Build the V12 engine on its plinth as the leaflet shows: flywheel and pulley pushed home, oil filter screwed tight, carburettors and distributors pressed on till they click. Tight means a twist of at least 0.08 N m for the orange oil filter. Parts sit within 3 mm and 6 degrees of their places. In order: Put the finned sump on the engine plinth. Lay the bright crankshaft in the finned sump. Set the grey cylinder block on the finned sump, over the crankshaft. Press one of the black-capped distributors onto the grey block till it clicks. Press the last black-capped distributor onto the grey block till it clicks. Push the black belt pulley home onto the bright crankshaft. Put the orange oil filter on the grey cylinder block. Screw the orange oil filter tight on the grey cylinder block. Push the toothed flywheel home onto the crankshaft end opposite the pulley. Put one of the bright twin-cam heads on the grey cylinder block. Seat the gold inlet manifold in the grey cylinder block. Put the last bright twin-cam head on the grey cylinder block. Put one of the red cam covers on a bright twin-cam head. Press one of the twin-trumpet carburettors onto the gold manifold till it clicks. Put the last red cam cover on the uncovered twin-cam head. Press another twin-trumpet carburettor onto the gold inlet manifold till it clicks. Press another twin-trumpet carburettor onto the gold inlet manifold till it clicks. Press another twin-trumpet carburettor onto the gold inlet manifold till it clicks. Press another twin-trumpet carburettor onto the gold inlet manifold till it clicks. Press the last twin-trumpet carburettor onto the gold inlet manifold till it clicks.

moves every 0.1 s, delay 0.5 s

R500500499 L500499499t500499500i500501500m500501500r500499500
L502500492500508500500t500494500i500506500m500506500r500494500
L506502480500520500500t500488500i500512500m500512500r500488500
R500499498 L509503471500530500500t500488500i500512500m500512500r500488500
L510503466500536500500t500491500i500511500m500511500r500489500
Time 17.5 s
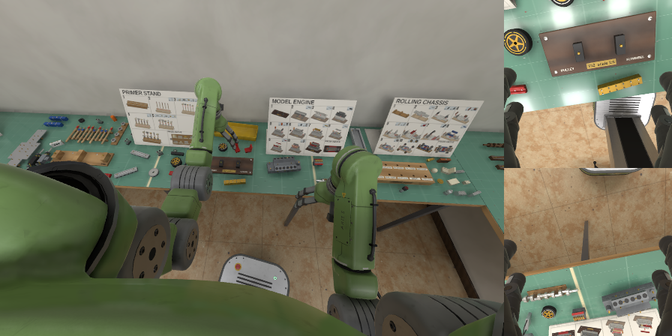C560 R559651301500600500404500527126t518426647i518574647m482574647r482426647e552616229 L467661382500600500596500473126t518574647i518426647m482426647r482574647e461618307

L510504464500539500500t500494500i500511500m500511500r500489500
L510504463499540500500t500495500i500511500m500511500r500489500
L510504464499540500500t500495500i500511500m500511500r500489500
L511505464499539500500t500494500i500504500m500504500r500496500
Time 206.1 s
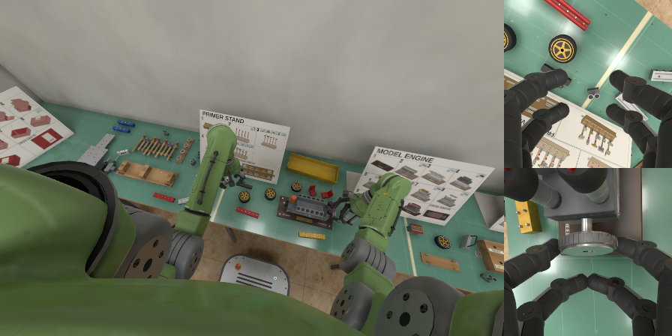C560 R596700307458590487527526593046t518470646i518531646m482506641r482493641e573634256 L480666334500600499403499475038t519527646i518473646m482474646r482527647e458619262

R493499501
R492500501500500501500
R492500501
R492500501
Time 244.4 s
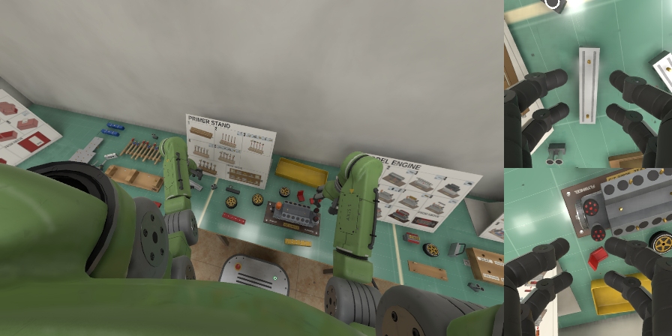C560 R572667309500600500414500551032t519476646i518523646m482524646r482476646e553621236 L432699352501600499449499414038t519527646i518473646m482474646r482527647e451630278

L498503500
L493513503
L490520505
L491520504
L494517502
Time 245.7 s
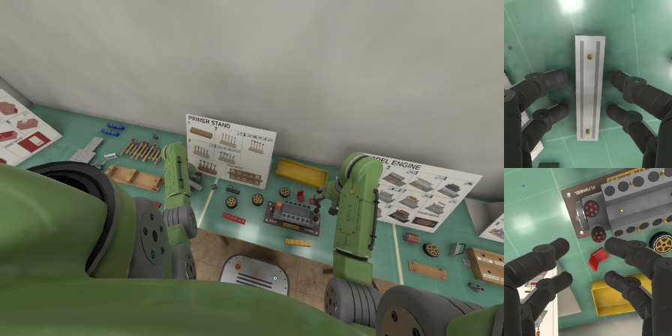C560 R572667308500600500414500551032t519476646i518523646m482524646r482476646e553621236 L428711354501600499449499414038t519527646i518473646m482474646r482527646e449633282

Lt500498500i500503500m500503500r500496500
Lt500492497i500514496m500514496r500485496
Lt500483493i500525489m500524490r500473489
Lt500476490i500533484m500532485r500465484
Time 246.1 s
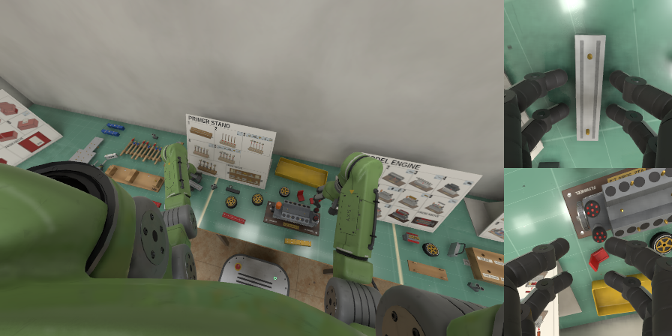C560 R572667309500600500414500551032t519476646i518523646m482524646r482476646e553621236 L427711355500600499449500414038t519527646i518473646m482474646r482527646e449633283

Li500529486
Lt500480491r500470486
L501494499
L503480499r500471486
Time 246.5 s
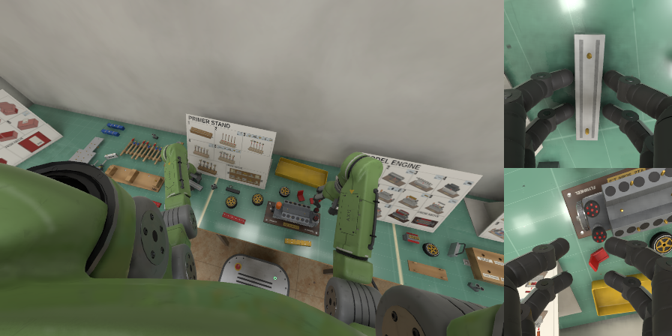C560 R572667309500600500414500551032t519476646i518523646m482524646r482476646e553621236 L427711354500600499449499414021t519519645i518482645m482482645r482519645e449633283

L509470499500506500500
L522470497500519500500
L535474495500531500500
L543476495500536500500
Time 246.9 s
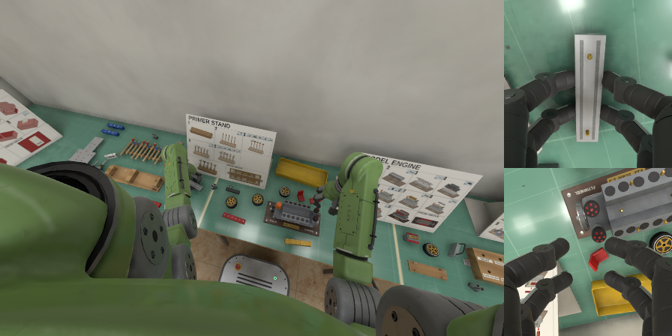C560 R572667308500600500414500551032t519476646i518523646m482524646r482476646e553621236 L428711354500600499449499414018t519517645i518483645m482483644r482517645e449633282

L545477495500538500500
L544477493499539500500
L542476490499539499500
L540473486499539499500
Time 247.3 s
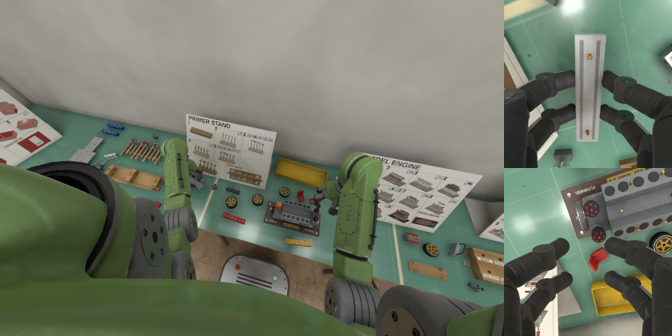C560 R572667308500600500414500551032t519476646i518523646m482524646r482476646e553621235 L434700353500600499434500425018t519517645i518483645m482483644r482517645e453631278

L537471482499539499500
L535470479500539499500
L533470477500539499500
L532470477499538500500
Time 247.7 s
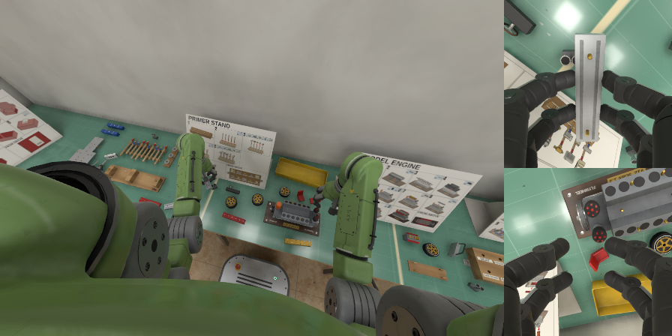C560 R572667308500600500414500551032t519476646i518523646m482524646r482476646e553621236 L453690351499600500404499472018t519517645i518483645m482483644r482517645e456629273

L529473479499534500500
L523478484499527500500
L516485489499519499500
L508492494499510499500
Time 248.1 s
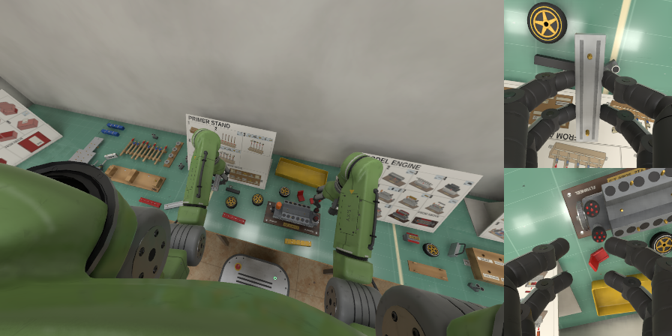C560 R572667308500600500414500551032t519476646i518523646m482524646r482476646e553621236 L467680344499600500402499522018t519517645i518483645m482483644r482517645e458627268

hold
hold
hold
hold
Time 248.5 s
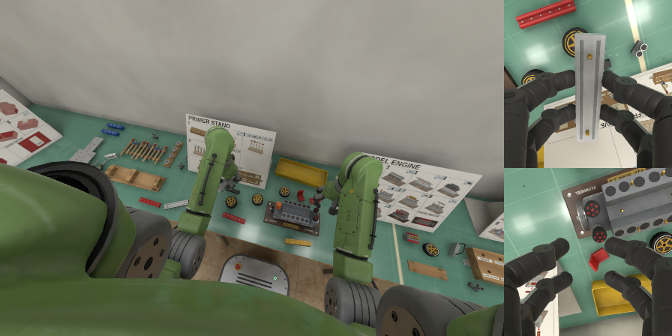C560 R572667309500600500414500551032t519476646i518523646m482524646r482476646e553621236 L479668335499600501426498568018t519517645i518483645m482483644r482517645e458624263

hold
L499499498
hold
L499499499
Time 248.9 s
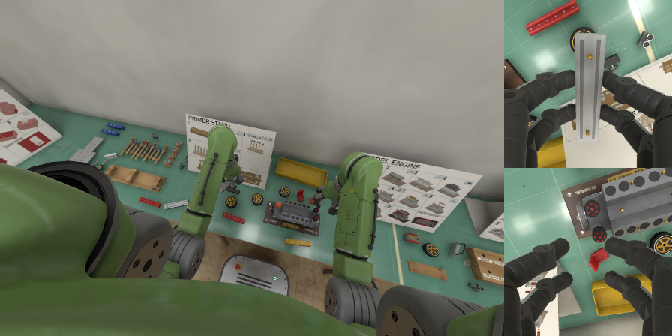C560 R572667309500600500414500551032t519476646i518523646m482524646r482476646e553621236 L481667334499600500430499572018t519517645i518483645m482483644r482517645e459623263

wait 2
B498498500
B490490500
B480479499
B473472499
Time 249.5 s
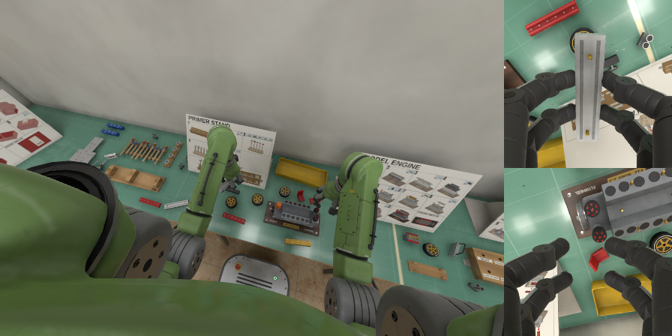C560 R572667309500600500414500551032t519476646i518523646m482524646r482476646e553621236 L480667334499600500430500572018t519517645i518483645m482483644r482517645e458623263

L505496492 B474472499
B481479500
hold
hold
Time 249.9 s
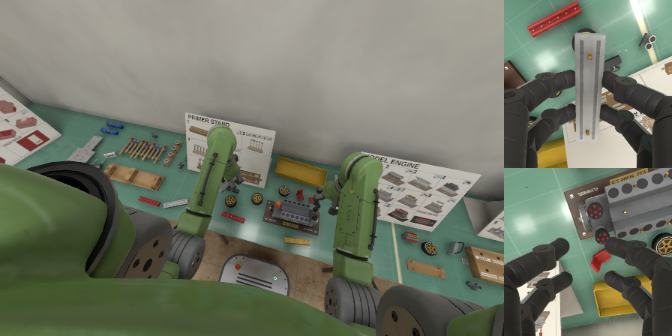C560 R573667307500600499414501551032t519476646i518523646m482524646r482476646e555621232 L481667333500600499430501572018t519517645i518483645m482483644r482517645e460623259

hold
hold
hold
hold
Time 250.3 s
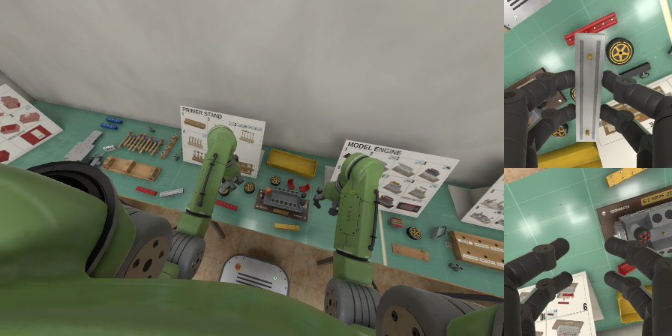C559 R571667310499600501414499551032t519476646i518523646m482524646r482476646e550621241 L479666336499600501430498572018t519517645i518483645m482483644r482517645e456623268

hold
hold
hold
hold
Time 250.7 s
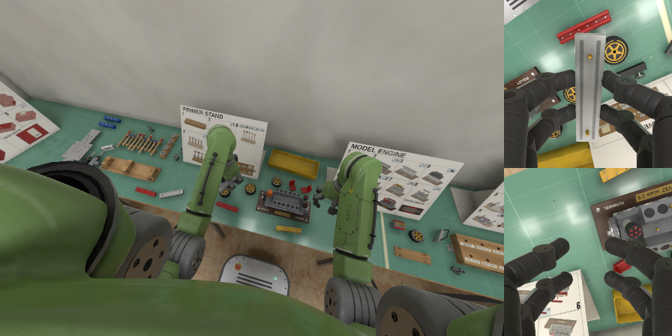C560 R573667307500600499414501551032t519476646i518523646m482524646r482476646e555621233 L481667333500600499430500572018t519517645i518483645m482483644r482517645e460623260

R492506497500488500500
R487511491500476500500
R484515486500469500500
R484516485500465500500
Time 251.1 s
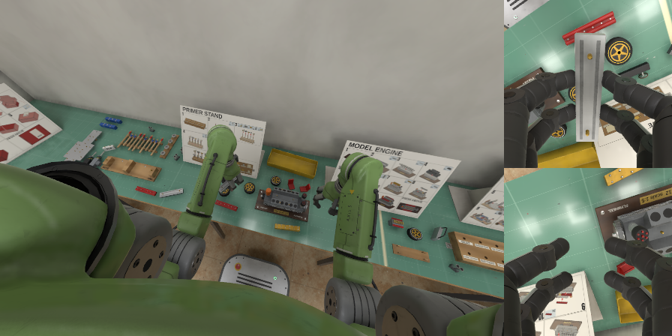C559 R572667309499600500414500551032t519476646i518523646m482524646r482476646e552621237 L480666335499600500430499572018t519517645i518483645m482483644r482517645e458623264

R483518485500463500500
R482518487500464500500
R481518487500464501500
R481518487500463501500
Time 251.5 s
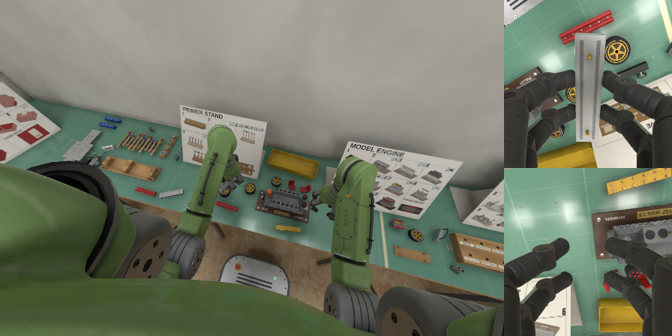C560 R569670306500600499405500530032t519476646i518523646m482524646r482476646e553621232 L481667334499600500430500572018t519517645i518483645m482483644r482517645e459623262

R482518486501463500500
R482518487501464500500
R483519489500464501500 L500499498
R484519493500464501500
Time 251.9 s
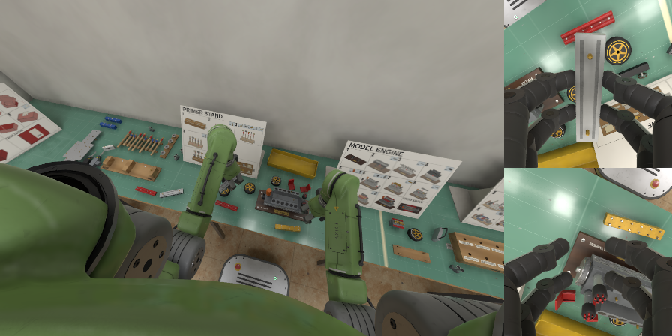C560 R560679300500600499405500470032t519476646i518523646m482524646r482476646e551623224 L480667334499600500430500572018t519517645i518483645m482483644r482517645e458623263

R486519498500465500500
R488519503500467500500
R491517504500473501500
R494512504501480501500
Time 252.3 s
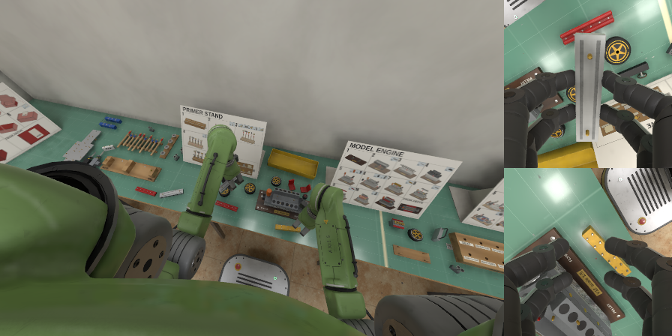C559 R552687295500600499435500424032t519476646i518523646m482524646r482476646e552624219 L480667334499600500430500572018t519517645i518483645m482483644r482517645e459623263

R497506502501490500500
R499502500501497500500
hold
hold
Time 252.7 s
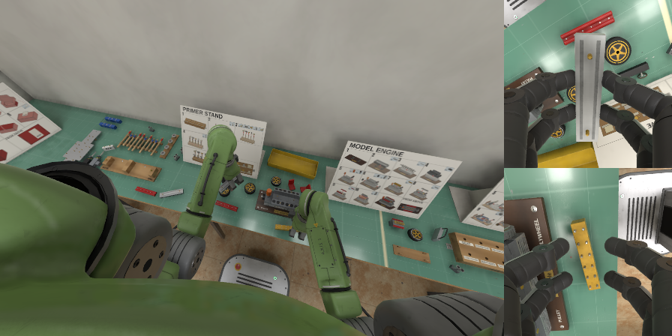C560 R547695296500600499478499403032t519476646i518523646m482524646r482476646e553626220 L480667334499600500430500572018t519517645i518483645m482483644r482517645e458623263

hold
R500499499500500500500
R497504500
R491513501
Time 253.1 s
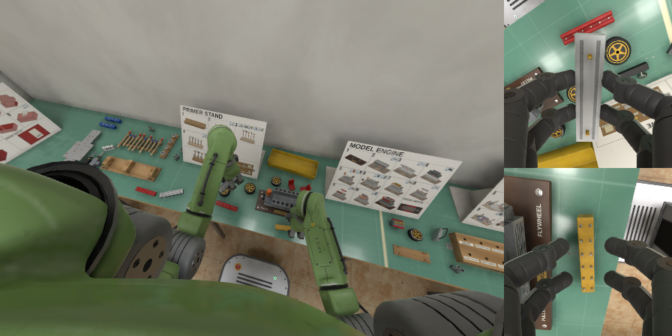C560 R546697297500600500487500401032t519476646i518523646m482524646r482476646e553626220 L480667334499600500430500572018t519517645i518483645m482483644r482517645e458623263

R488518502
R491518501
R494515500
R497514499
R499510500
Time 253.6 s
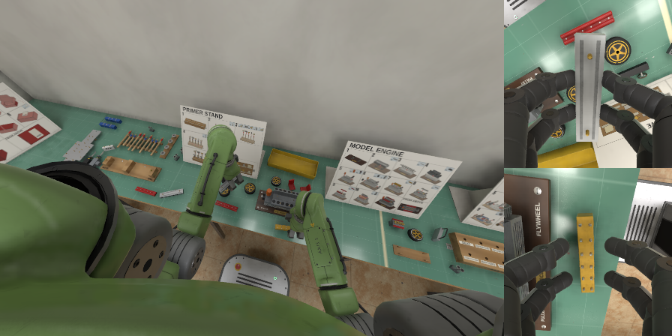C560 R544700297500600500487500401032t519476646i518523646m482524646r482476646e553627221 L480667334499600500430500572018t519517645i518483645m482483644r482517645e459623263

R500505499
hold
R500499499
hold
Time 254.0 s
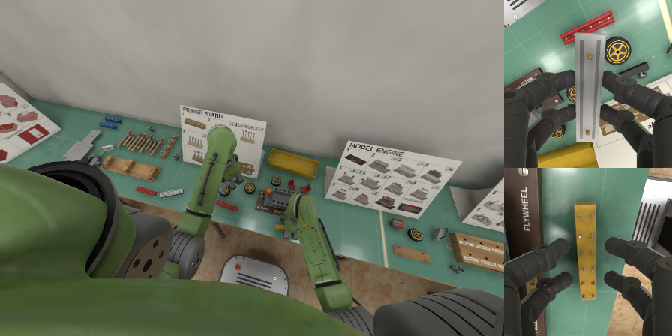C560 R542706297501600499487500401032t519476646i518523646m482524646r482476646e553629223 L480667334499600500430500572018t519517645i518483645m482483644r482517645e459623263

hold
hold
R500499500
hold
hold
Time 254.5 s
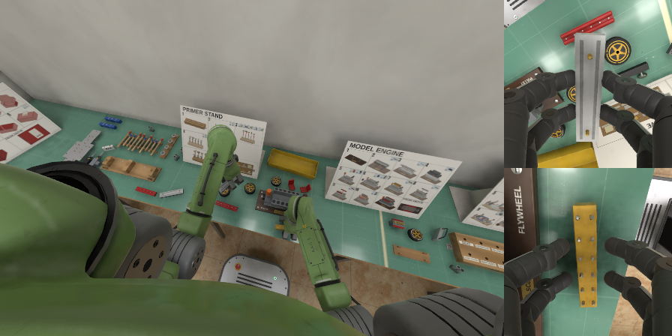C560 R542708298500600500487500401032t519476646i518523646m482524646r482476646e553630223 L480667334499600500430500572018t519517645i518483645m482483644r482517645e459623263

hold
Rt500505500i500495500m500495500r500505500
Rt500511500i500490500m500490500r500511500
Rt500503499i500495499m500495499r500505499
Rt500511496i500484494m500484494r500516494
Rt500503500i500500501m500498500r500502500
Rt500498501i500501501m500502501r500499501
Rt500506497i500489496m500489496r500511496
Rt500515492i500474487m500475488r500524488
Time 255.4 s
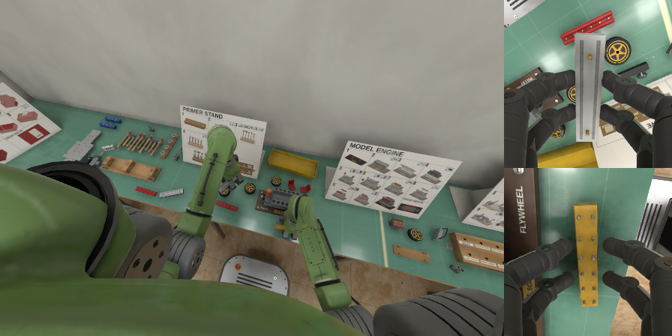C560 R542708298500600500487500401024t519480647i518520647m482520646r482480646e553630223 L480667334499600500430500572018t519517645i518483645m482483644r482517645e459623263

Rt500521489i500469482m500469483r500531483
Ri500471484m500471484
R500492500t500519491i500472485m500472485
R500479500
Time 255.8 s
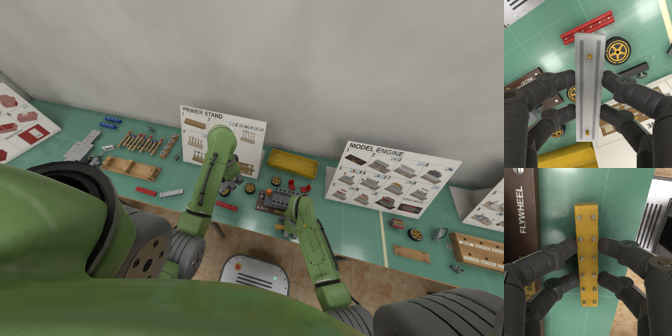C560 R542708298500600500487500401018t519483646i518517647m482517646r482483646e553630223 L480667334499600500430500572018t519517645i518483645m482483644r482517645e459623263

R500467501
R500460503500501500500r500529485
R499456505500503500500
R499453506499504500500
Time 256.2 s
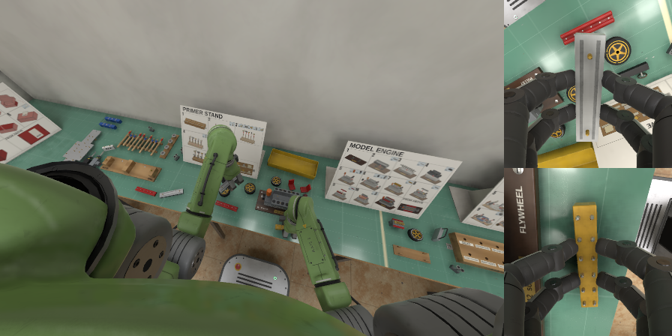C560 R542708298500600500487500401013t519485645i518514645m482514645r482485645e553630223 L480667334499600500430500572018t519517645i518483645m482483644r482517645e458623263

R499452509499504500500
R499453512499504500500e497491518
R497462521499504500500e495496528
R496477535500505500500e494497539
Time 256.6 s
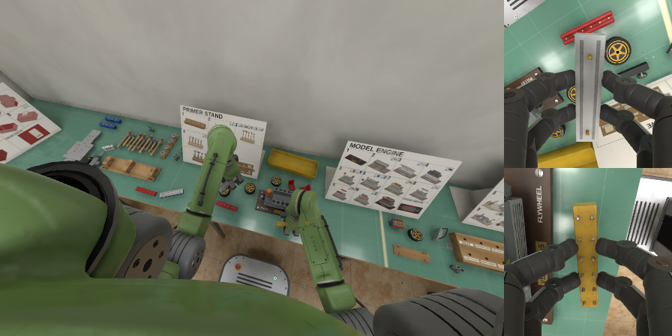C560 R542696299500600500486500401013t519485645i518514645m482514645r482486645e553627222 L480667334499600500430500572018t519517645i518483645m482483644r482517645e458623263

R496491543500505499500e493498545
R496503543500504499500
R496513534500503500500
R498521520
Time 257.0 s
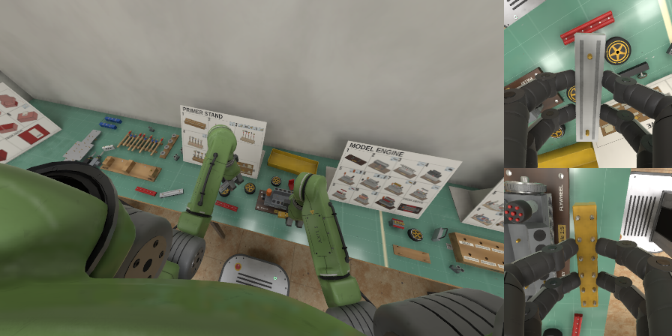C560 R541676303500600500481500402013t519485645i518514645m482514645r482486645e553622227 L480666334499600500430500572018t519517645i518483645m482483644r482517645e459623263

R499524507
R500521500
R500514498
R500507498
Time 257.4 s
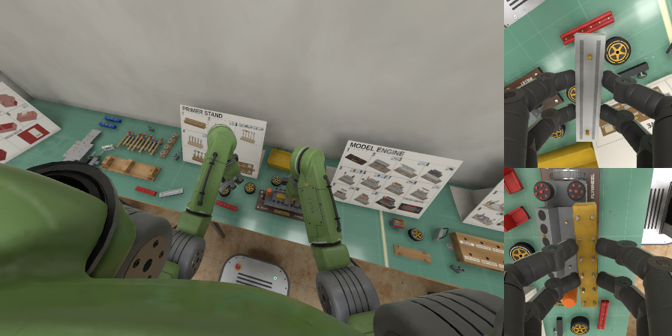C560 R540671321501600499474499404013t519485645i518514645m482514645r482486645e550621247 L480666334499600500430499572018t519517645i518483645m482483644r482517645e459623263

hold
hold
hold
hold
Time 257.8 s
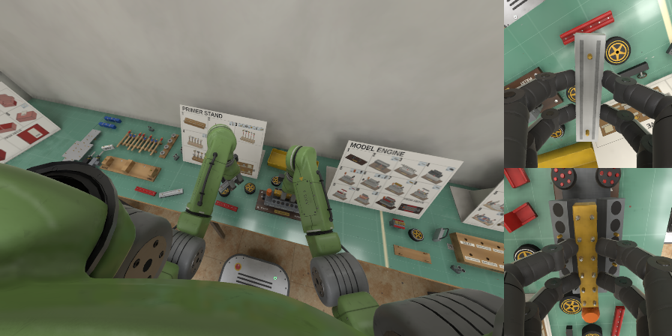C560 R539680325501600499473499404013t519485645i518514645m482514645r482486645e549625249 L480666334499600500430500572018t519517645i518483645m482483644r482517645e458623263

R500501499501501500500
R500503499
R500504498
R500504499
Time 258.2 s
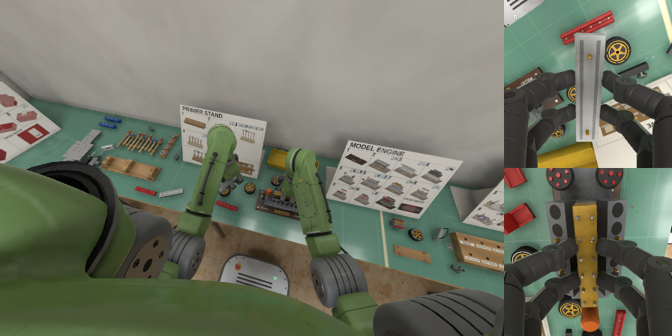C560 R539681325500600500473500404013t519485645i518514645m482514645r482486645e549625248 L480666334499600500430500572018t519517645i518483645m482483644r482517645e459623263

R500504499 Lt500480491i500528487m500529486
R500504499
R500503499
R500499499
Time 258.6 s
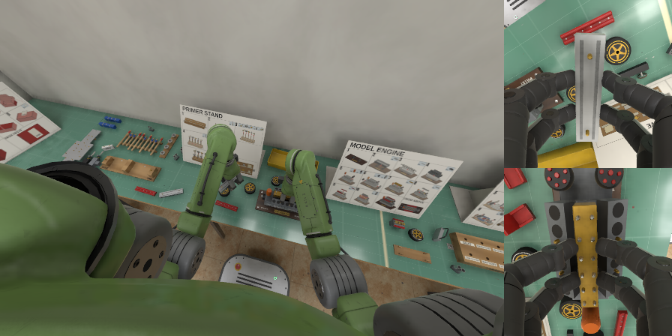C560 R539682325500600500472500404013t519485645i518514645m482514645r482486645e549626248 L480666334499600500430500572018t519517645i518483645m482483644r482517645e459623263

hold
hold
hold
hold
